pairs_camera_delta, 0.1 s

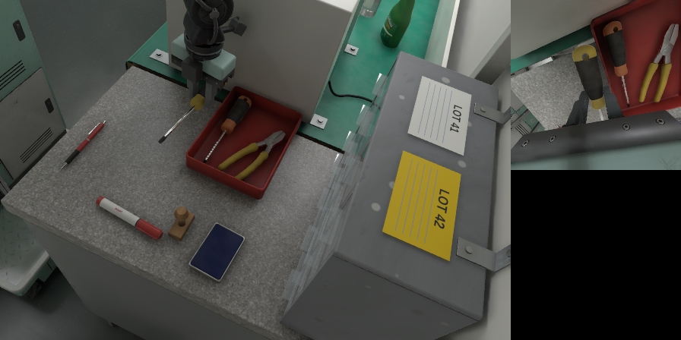R -109 -149 811, -14 56 82, 85 49 -19, 28. Camera 676, 14 -56 -82

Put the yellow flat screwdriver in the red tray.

position x=+59 y=+13 z=-3 rotation rx=-0.6 ry=+2.5 rz=+3.8 grip=-28
